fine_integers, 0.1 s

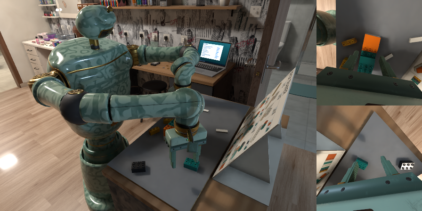R 654 -138 82, -1 -1 -100, -61 -79 1, 66. L 522 75 83, -1 0 -100, 100 2 -1, 61. Base. Camera 856 -522 544, -52 68 -51, 81 59 -5
65431,-13784,8213,29644,-10112,-86,6551,52188,7548,8298,-21890,-22444,31,6064,0,0,0

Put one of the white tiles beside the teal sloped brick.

64131,-8872,8832,29648,-10092,-87,6551,52301,12814,9057,-21578,-22733,36,6564,18,-19,3
